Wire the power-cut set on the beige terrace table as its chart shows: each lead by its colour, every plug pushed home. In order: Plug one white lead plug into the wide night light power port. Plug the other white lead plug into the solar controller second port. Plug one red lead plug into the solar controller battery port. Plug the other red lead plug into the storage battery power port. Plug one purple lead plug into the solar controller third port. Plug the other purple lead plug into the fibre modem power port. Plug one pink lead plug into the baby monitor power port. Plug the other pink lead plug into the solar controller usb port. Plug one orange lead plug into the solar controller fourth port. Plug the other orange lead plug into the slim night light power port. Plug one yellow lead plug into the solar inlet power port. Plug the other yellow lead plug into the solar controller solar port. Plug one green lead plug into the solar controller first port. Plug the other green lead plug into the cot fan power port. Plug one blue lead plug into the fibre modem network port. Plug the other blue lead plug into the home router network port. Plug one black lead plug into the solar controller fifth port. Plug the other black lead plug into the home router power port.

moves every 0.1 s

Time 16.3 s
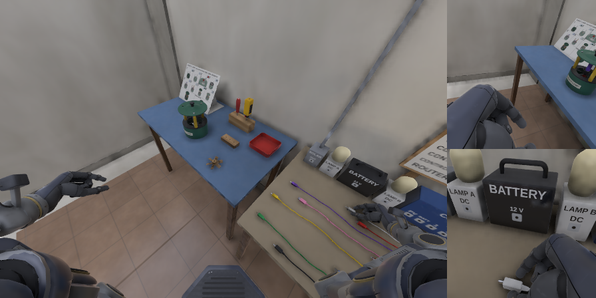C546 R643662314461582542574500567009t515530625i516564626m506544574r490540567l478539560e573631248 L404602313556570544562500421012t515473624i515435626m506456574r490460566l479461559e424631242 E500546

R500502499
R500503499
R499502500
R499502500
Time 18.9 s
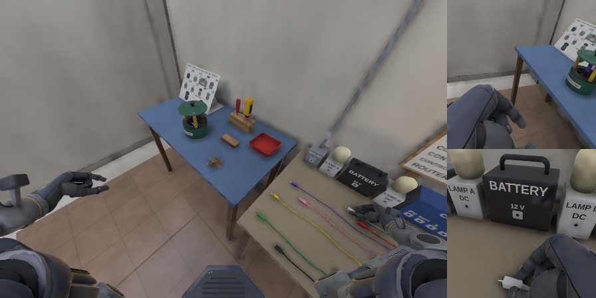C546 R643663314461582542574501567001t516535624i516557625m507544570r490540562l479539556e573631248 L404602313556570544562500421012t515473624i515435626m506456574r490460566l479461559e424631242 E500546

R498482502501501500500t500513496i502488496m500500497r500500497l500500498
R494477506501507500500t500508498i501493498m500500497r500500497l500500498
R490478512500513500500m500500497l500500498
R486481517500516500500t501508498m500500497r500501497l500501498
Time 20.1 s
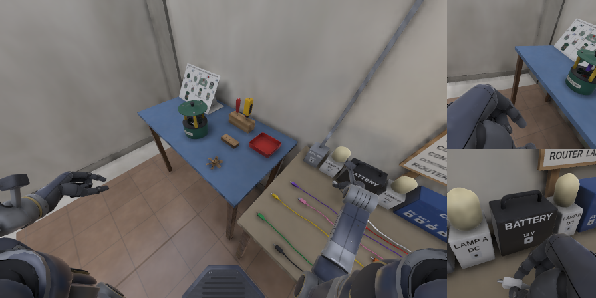C546 R627646338497582558600500506001t515535624i517558626m507545563r490542556l478542551e559634247 L404602313556570544562500421012t515473624i515435626m506456574r490460566l479461559e424631242 E500546

R488497519501519500500t502516495i502484494
R489498518500519500500t501511497i501489496
R490499518500519500500t502509498i501490497
R491500517500519500500t501507498i500492497
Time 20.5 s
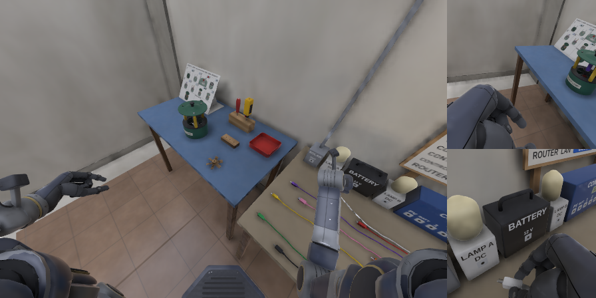C546 R623645346513581556597500478002t515535625i516558626m507545563r490542556l478542551e562633253 L404602313556570544562500421012t515473624i515435626m506456574r490460566l479461559e424631242 E500546

R493501516500519500500t502508498
R494501516500518500500
R495502515500518500500m500500501r500500501l500500501
R496504514500518500500
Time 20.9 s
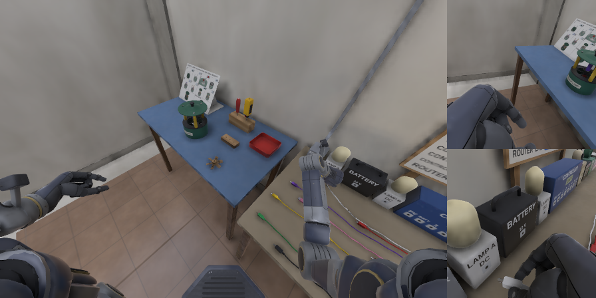C546 R621646353529581551587499452002t516534625i516558625m507545563r490542556l478542551e566630265 L404602313556570544562500421012t515473624i515435626m506456574r490460566l479461559e424631242 E500546

R498505513501518500500e508486530
R501506511501518500500
R504507509500518500500
R506508507500515500500
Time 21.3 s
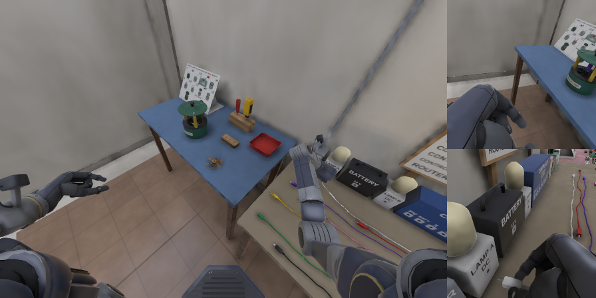C546 R622649357542581541571499430002t516534625i516558625m507545563r490542557l478542552e568623278 L404602313556570544562500421012t515473624i515435626m506456574r490460566l479461559e424631242 E500546

R509509504500511500500
R511511501500506501500
R512512500
R512510499
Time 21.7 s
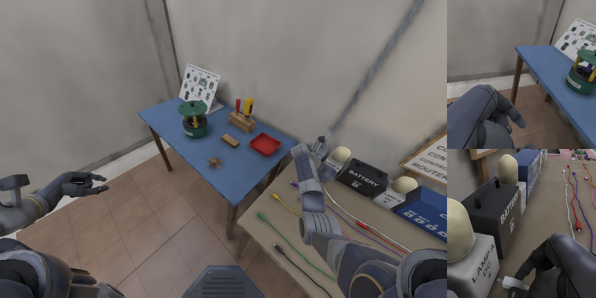C546 R627655358544581538566499425002t516534625i516558625m507545563r490542557l478542552e569620284 L404602313556570544562500421012t515473624i515435626m506456574r490460566l479461559e424631242 E500546

R509507498
R504504498
hold
R500500499
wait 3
R500499499
R500499498
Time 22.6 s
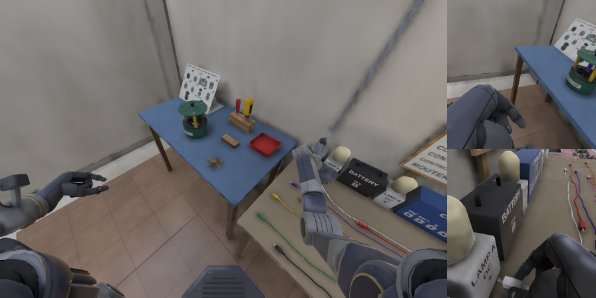C546 R629656358544581538566500425002t516534625i516558625m507545563r490542557l478542552e570619283 L404602313556570544562500421012t515473624i515435626m506456574r490460566l479461559e424631242 E500546

hold
hold
hold
R502499501
R503499503499500501500
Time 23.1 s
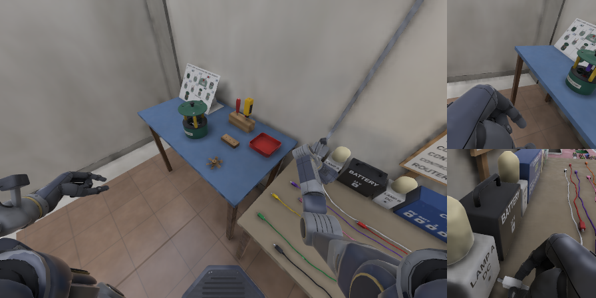C546 R629656358544581538566500425002t516534625i516558625m507545563r490542557l478542552e570619283 L404602313556570544562500421012t515473624i515435626m506456574r490460566l479461559e424631242 E500546

R504500503499501502500
R504500503499501502500
R504500503
R503500503
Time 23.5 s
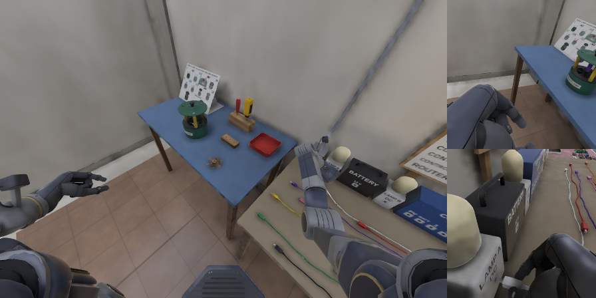C546 R631656359543583537565500424002t516534625i516558625m507545563r490542557l478542552e571617286 L404602313556570544562500421012t515473624i515435626m506456574r490460566l479461559e424631242 E500546

R503499503
R503499502
R502500501
Rt501509497l501500500
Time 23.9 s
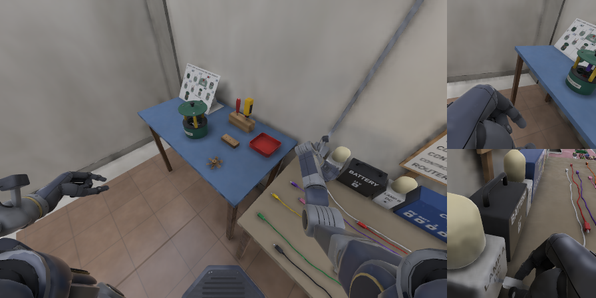C546 R632656360543583536565500424002t515535625i516558625m507545563r490542557l478542552e572616288 L404602313556570544562500421012t515473624i515435626m506456574r490460566l479461559e425631242 E500546

Rt502511497i502490497
Rt502512496i502488496m500500499r499501499
Rt503516494i503484494
R502499501500501500500t503523490i504476489
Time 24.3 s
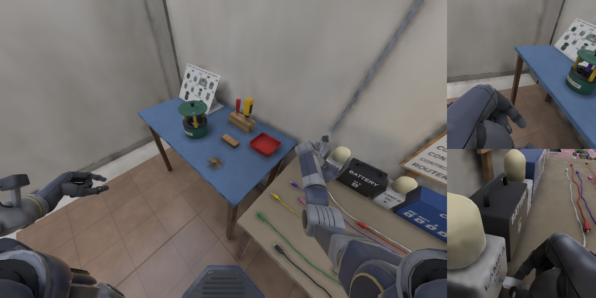C546 R632656360543583536565500424001t515536624i516558625m507545563r490543556l478542552e572616288 L404602313556570544562500421012t515473624i515435626m506456574r490460566l479461559e424631242 E500546

R503499503500503500500t504525489i505474488
R503500505500504500500
R503500506500505500500i504473487l500500499
R504500506501505500500i505474488
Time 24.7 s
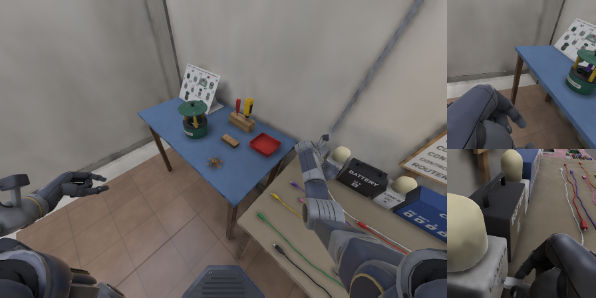C546 R633656361544583534561499421000t514537624i516558625m507545563r489543556l478542551e572612292 L404602313556570544562500421012t515473624i515435626m506456574r490460566l479461559e425631242 E500546

R505499506501505499500
R505500507501504499500
R505500507501503500500
R504500505501502500500
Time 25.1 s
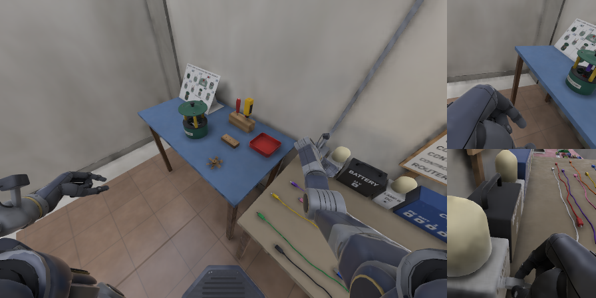C546 R634656363547583530555499416000t513538623i516559625m507545563r489543556l478542551e573606297 L404602313556570544562500421012t515473624i515435626m506456574r490460566l479461559e425631242 E500546

R503500504t508523491
hold
hold
R503500501501495500500
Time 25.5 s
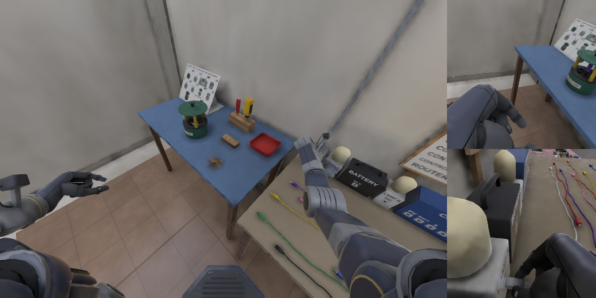C546 R634656363547583530554499416000t513538623i516559626m507545563r489543556l478542551e573606298 L404602313556570544562500421012t515473624i515435626m506456574r490460566l479461559e425631242 E500546

R502500498501492500500
R501500497500490500500
R500500496500491500500
R499500496500494500500
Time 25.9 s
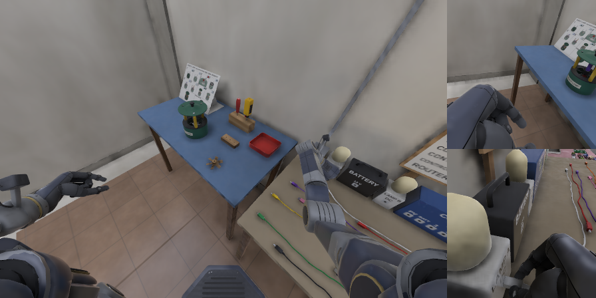C546 R633656361543583536565500424000t516536624i516558625m507545562r489543556l478542551e572614290 L404602313556570544562500421012t515473624i515435626m506456574r490460566l479461559e424631242 E500546

Rt505522491i504477490
Rt504514495i502485494
Rt504512496i502487495
Rt503511497i501488496
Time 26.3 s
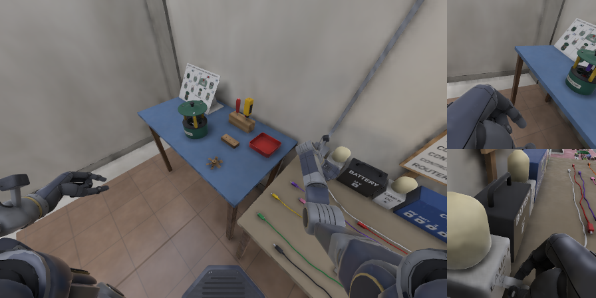C546 R633656361542583536566499425001t517535625i516558625m507545562r489543556l478542551e572615289 L404602313556570544562500421012t515473624i515435626m506456574r490460566l479461559e424631242 E500546

Rt503514495i502485495
Rt501508498i501493498 Lt500497499i500504499
Rt500501500i500500499 Lt500493499i501508498m500500498r500500498l500500499
Rt500499500i500502500 Lt500498500i500503500m499500500r499500500l500501500
Rt500498500i500503500 Lt500495499i501505499m500500499r500500499l500500499
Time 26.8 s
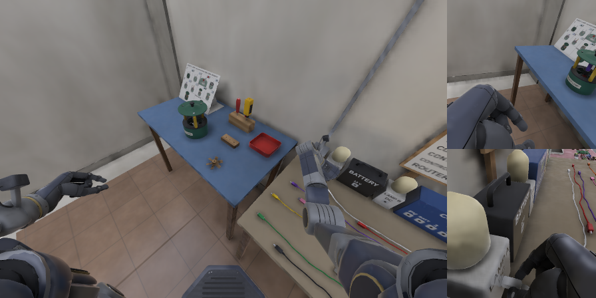C546 R633656361542583536566499425004t517533625i516560625m507545562r489543556l478542551e572615289 L404602313556570544562500421005t515468624i516440625m506457573r490460565l479461559e424631242 E500546

Rt500497499i500503500 Lt499502501i499496501m500500501r500500501l500500501
Rt500496500i499503500 Lt500502501
Rt500497500m500500502r500499501l500499501 Lm500500501
Rt499498500r500500503
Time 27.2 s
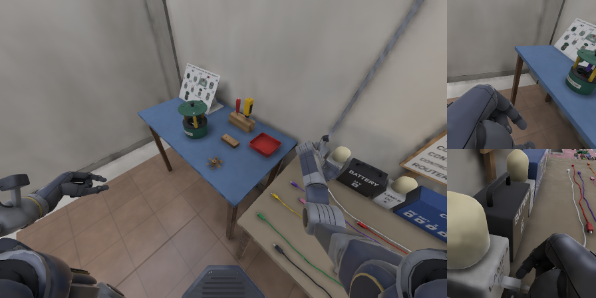C546 R633656361542583536566499425009t517530625i515563626m507545563r490543556l478541551e572615288 L404602313556570544562500421009t515470625i515437625m506456574r490460566l479461560e424631242 E500546

R498493497i500501500m500499507r500499505l501498505 Li500499500
R494481493m500499504r501497505l501499503
R490470486501499499500t499500500m499499507r500498506l501499506
R485462480501496499500m499500505
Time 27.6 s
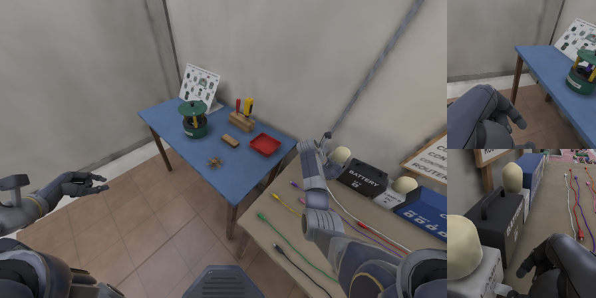C546 R629647357542582538567500426009t516529624i515564626m506543570r490540563l478540556e571618285 L404602313556570544562500421009t515470625i515437625m506456574r490460566l479461560e424631242 E500546

R482461476501491499500m499500505r500501503l500499504 L500499498
R483465475501485499500m500500502r500500502l500500502
R484470476501482499500m500500502
R486473476502482498500
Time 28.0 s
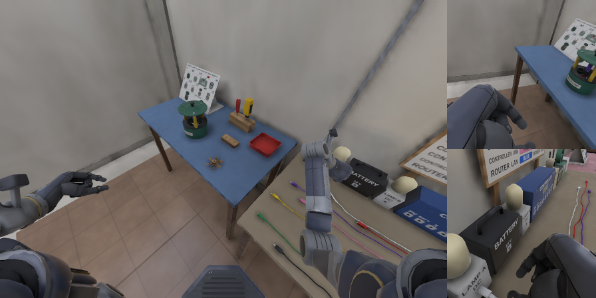C546 R621632348534581548582500442009t515529624i515564626m506543574r490540566l478539559e568626272 L404602313556570544562500421009t515470625i515437625m506456574r490460566l479461560e424631242 E500546

R486475478502481498500
R487477479502481499500
R488479480502481499500
R489481481502481499500
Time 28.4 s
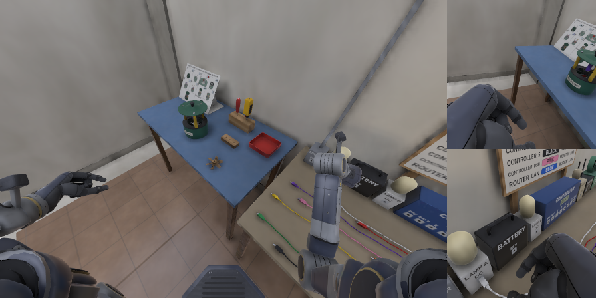C546 R615622339520579558595500468009t515529624i515564626m506543574r490540566l478539559e564631260 L404602313556570544562500421009t515470625i515437625m506456574r490460566l479461560e424631242 E500546

R489482481502482499500
R489482482502482500500
R489483482502481500500
R490484482503481500500
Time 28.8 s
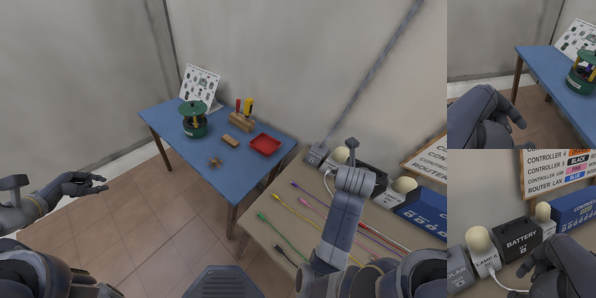C546 R610615331503577564600500496009t515529624i515564626m506543574r490540566l478539559e561634252 L404602313556570544562500421009t515470625i515437625m506456574r490460566l479461560e424631242 E500546

R490485483503481500500 L500499498
R491486484502481500500
R491487484502481501500
R491487484502481501500
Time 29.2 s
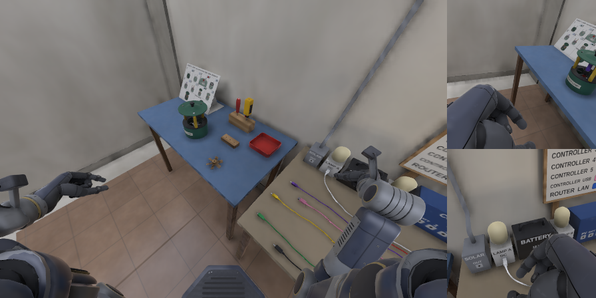C546 R605609325484575565597500524009t515529624i515564626m506543574r490540566l478539559e559634248 L404602312556570544562500421009t515470625i515437625m506456574r490460566l479461560e424631242 E500546

R491488485502481501500
R491488485502481501500
R491489486502481501500
R491490487502481502500e515498502
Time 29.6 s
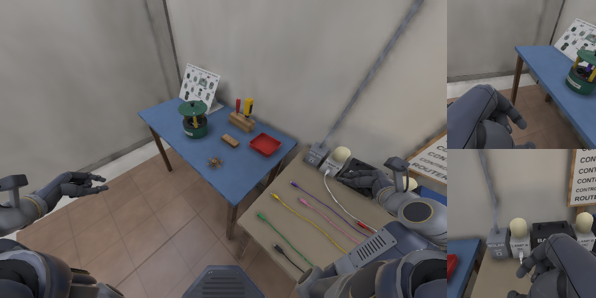C546 R600604318465573559586500550009t515529624i515564626m506543574r490540566l478539559e562634249 L404602312556570544562500421009t515470625i515437625m506456574r490460566l479461560e424631242 E500546

R492492487502481502500e517497502
R493494488502481502500
R494495490502483502500
R495496492501486501500
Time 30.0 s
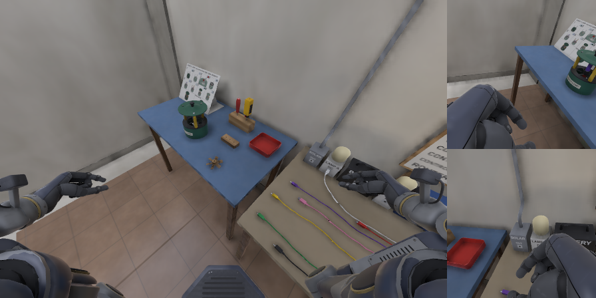C546 R596601313449570550570500571009t515529624i515564626m506543574r490540566l478539559e569632251 L404602312556570544562500421009t515470625i515437625m506456574r490460566l479461560e424631242 E500546

R496499494501489501500 L500500499
R497502495501492501500
R499503497500496501500
R500502498
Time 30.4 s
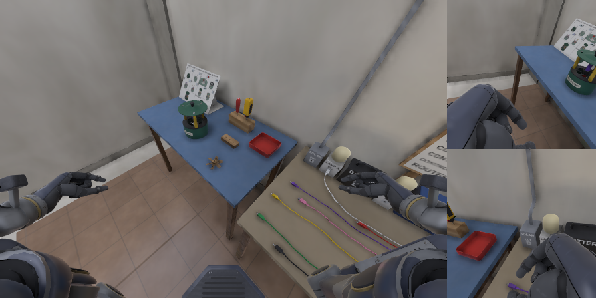C546 R595601312444569545563500578009t515529624i515564626m506543574r490540566l478539559e570632251 L404602312556570544562500421009t515470625i515437625m506456574r490460566l479461560e424631242 E500546

hold
hold
hold
B500498498
B499493492
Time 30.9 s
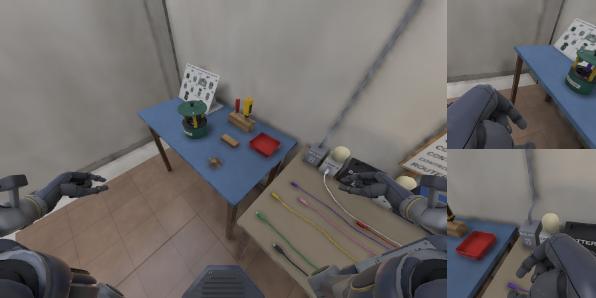C546 R595601311444569545563500578009t515529624i515564626m506543574r490540566l478539559e570632251 L404602312556570544562500421009t515470625i515437625m506456574r490460566l479461560e424631242 E500546

B497485483
B496476473
B495468464
R503501499 B493461456
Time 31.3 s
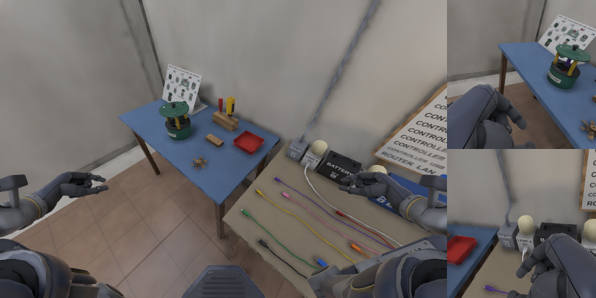C546 R595602311444569545563500578009t515529624i515564626m506543574r490540566l478539559e568632252 L404602312557570544562500421009t515470625i515437625m506456574r490460566l479461560e422631241 E500546

B491455449
B490450442
B489445436
B487440431
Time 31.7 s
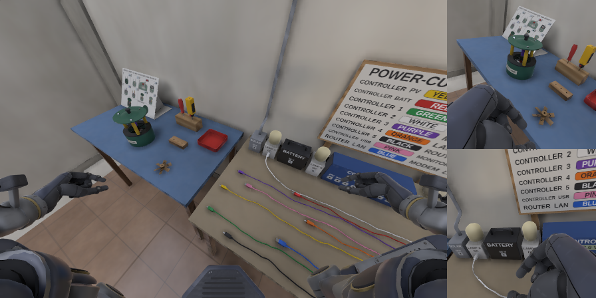C546 R595602311444569545563500578009t515529624i515564626m506543574r490540566l478539559e567632253 L404602312557570544562500421009t515470625i515437625m506456574r490460566l479461560e421631240 E500546

B486436426
B486433423
B485432421
B485431421
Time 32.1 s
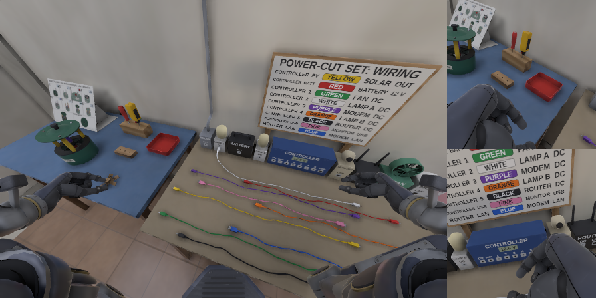C546 R595602311444569545563501578009t515529624i515564626m506543574r490540566l478539559e565632253 L404602312556570544562500421009t515470625i515437625m506456574r490460566l479461560e420631240 E500546

B485431421
B485432422
B485435424
B487438427
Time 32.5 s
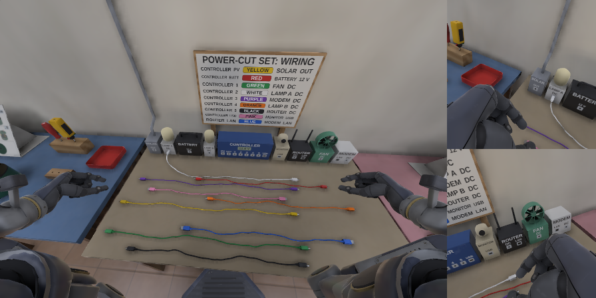C546 R595602311444569545563501578009t515529624i515564626m506543574r490540566l478539559e565632253 L404602312556570544562500421009t515470625i515437625m506456574r490460566l479461560e420631240 E500546

B488441432
B489446438
B490451444
B492457451
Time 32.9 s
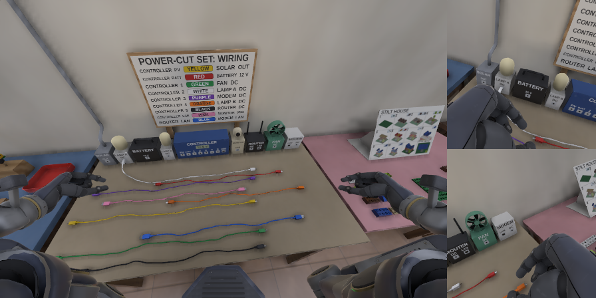C546 R595602311444569545563500578009t515529624i515564626m506543574r490540566l478539559e567632253 L404602312556570544562500421009t515470625i515437625m506456574r490460566l479461560e421631241 E500546

B494464458
B495472467
B496479476
B498487485
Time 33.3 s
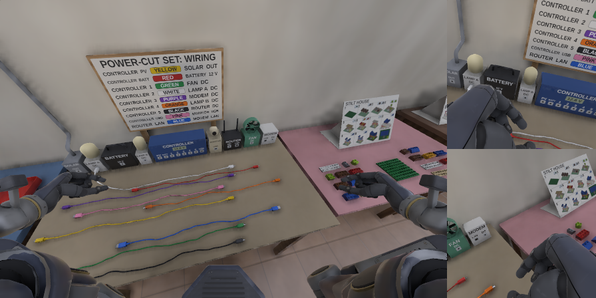C546 R595602311444569545563500578009t515529624i515564626m506543574r490540566l478539559e569632251 L404602312556570544562500421009t515470625i515437625m506456574r490460566l479461560e423631242 E500546

hold
hold
hold
hold
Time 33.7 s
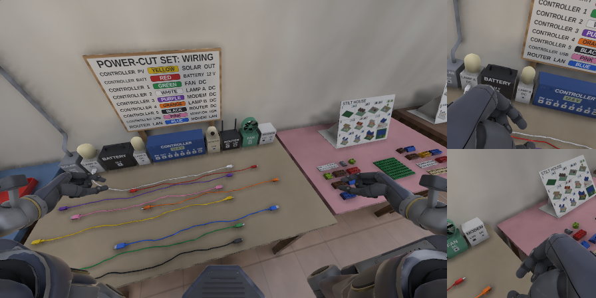C546 R595601311444569545563500578009t515529624i515564626m506543574r490540566l478539559e571632251 L404602312556570544562500421009t515470625i515437625m506456574r490460566l479461560e425631242 E500546

hold
hold
hold
hold
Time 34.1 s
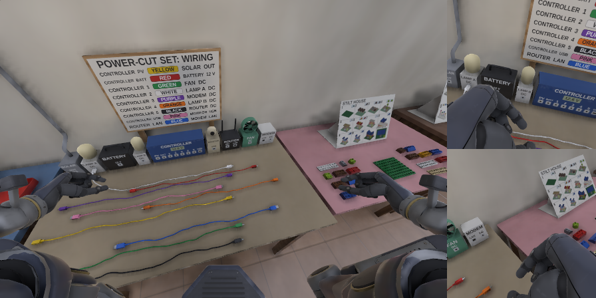C546 R595602311444569545563500578009t515529624i515564626m506543574r490540566l478539559e570632251 L404602312556570544562500421009t515470625i515437625m506456574r490460566l479461560e424631242 E500546

L510505506
L521510513500501501500
L531515520499503501500
L537517524499503501500
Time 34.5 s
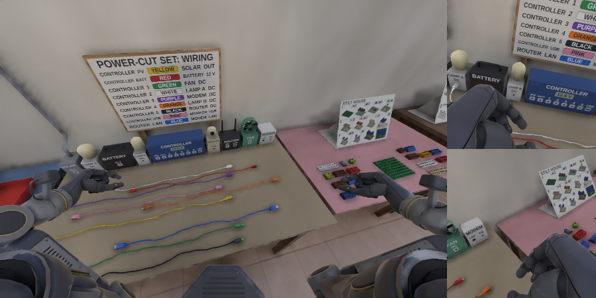C546 R595602311444569545563500578009t515529624i515564626m506543574r490540566l478539559e570632251 L414607319557571542560500420009t515470625i515437625m506456574r490460566l479461560e431633242 E500546

L540518526499503501500
L541518526499503502500
L542518527499503502500
L542518527499504502500
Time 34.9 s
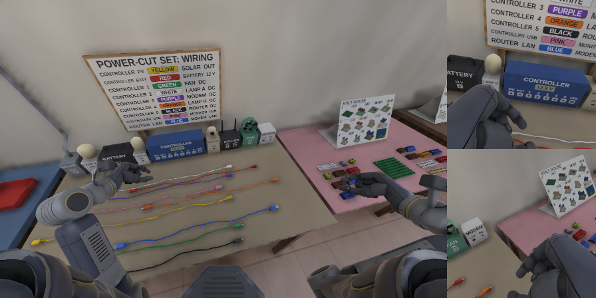C546 R595602311444569545563500578009t515529624i515564626m506543574r490540566l478539559e570632251 L433615331557573538555500417009t515470625i515437625m506456574r490460566l479461560e441635241 E500546

L541518527499504502500
L541518527499504502500
L542518527500504502500
L541518528500504502500
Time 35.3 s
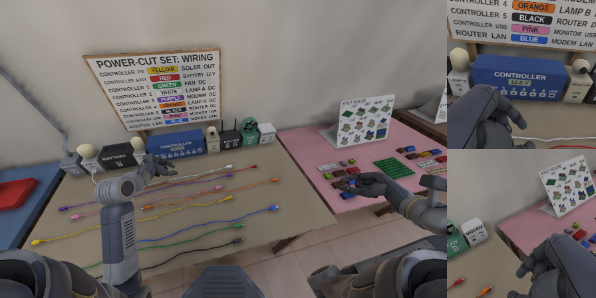C546 R595602311444569545563500578009t515529624i515564626m506543574r490540566l478539559e570632251 L451623343557575533550500413009t515470625i515437625m506456574r490460566l479461560e441635242 E500546

L541518528499504502500
L541518528499504502500e477496520
L541518528499504502500
L540519527499504502500
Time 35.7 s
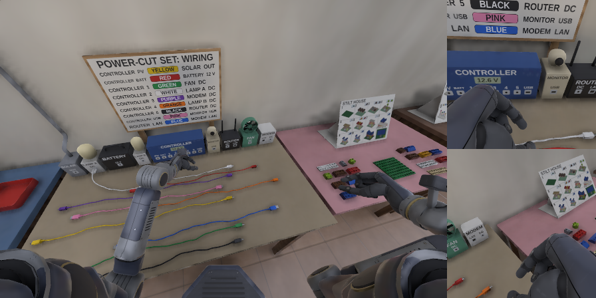C546 R595602311444569545563500578009t515529624i515564626m506543574r490540566l478539559e570632251 L470631354556578527543500410009t515470625i515437625m506456574r490460566l479461560e433633250 E500546

L540519527499505502500
L539520527499505502500
L538522527499505502500
L536523525499504502500
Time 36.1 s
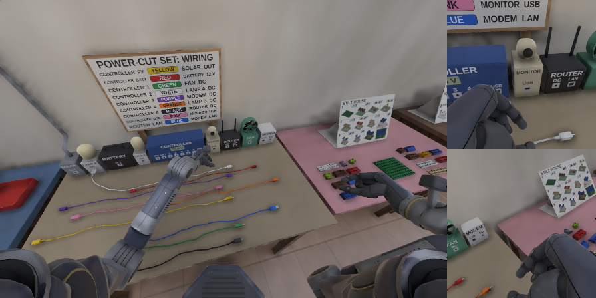C546 R595602311444569545563500578009t515529624i515564626m506543574r490540566l478539559e570632251 L487641366556580521536500407009t515470625i515437625m506456574r490460566l479461560e429629265 E500546

L529521521500504502500
L521519516500503501500
L512517510500502501500
L506514506e500497507
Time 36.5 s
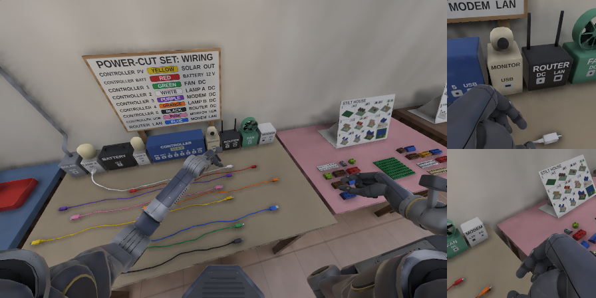C546 R595602311444569545563500578009t515529624i515564626m506543574r490540566l478539559e570632251 L496649372554582518531500405009t515470625i515437625m506456574r490460566l479461560e430626274 E500546

L502508502
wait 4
L499499499
hold
L499499499
hold
hold
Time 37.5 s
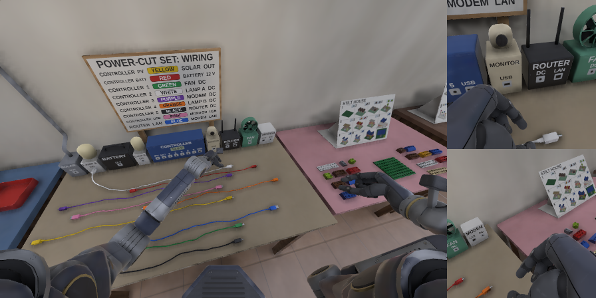C546 R595602311444569545563500578009t515529624i515564626m506543574r490540566l478539559e570632251 L496650372555582518532500405009t515470625i515437625m506456574r490460566l479461560e430625275 E500546

L507505503500501500500
L514512507500502500500
L518517509500503500500
L519518509
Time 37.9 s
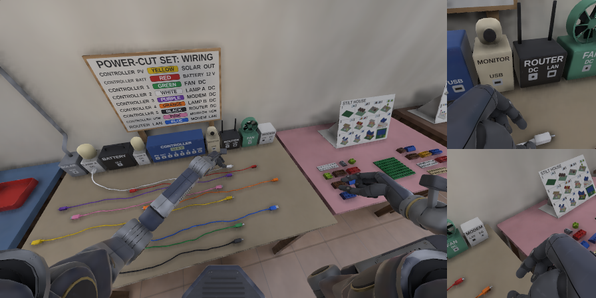C546 R595602311444569545563500578009t515529624i515564626m506543574r490540566l478539559e570632251 L501655375555582517529500404009t515470625i515437625m506456574r490460566l479461560e432624279 E500546

L514517507500501500500
L508515503
L503512501
L501510500
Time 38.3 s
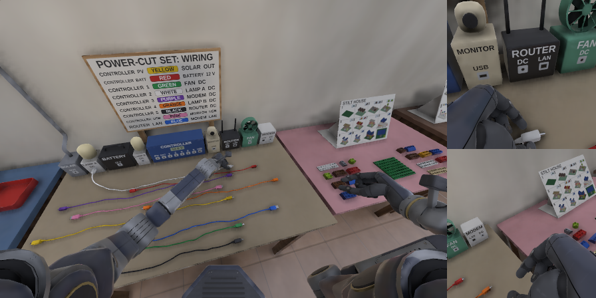C546 R595602311444569545563500578009t515529624i515564626m506543574r490540566l478539559e570632251 L506662377555582516528500404009t515470625i515437625m506456574r490460566l479461560e435623282 E500546

L500505499
hold
L500500499
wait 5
L500500499t499500499
hold
hold
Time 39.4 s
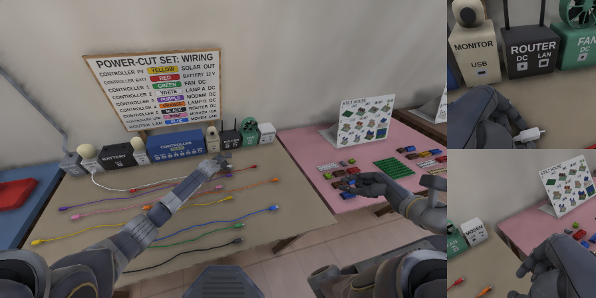C546 R595602311444569545563500578009t515529624i515564626m506543574r490540566l478539559e570632251 L506664377555582516528500404009t515470624i515437625m506456574r490460566l479461560e436623282 E500546

Lt499500500
hold
Lt499497500i500505500
Lt500496500
hold
Lt500497500i501505500
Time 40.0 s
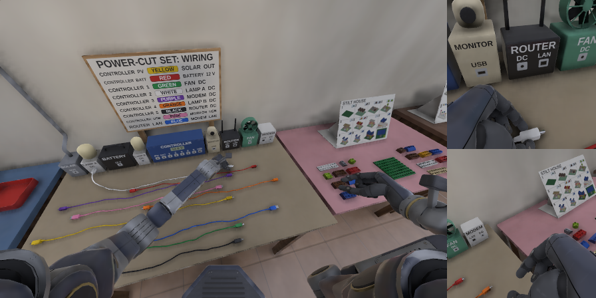C546 R595602311444569545563500578009t515529624i515564626m506543574r490540566l478539559e570632251 L506664377555582516528500404004t515468624i516441626m506456574r490460566l479461560e436623282 E500546

Lt500497500i501505500
Li501503499
Lt501490497i502510496m500500498r500500498l500500498
Lt501486495i502513494m500500497r500500497l501500497
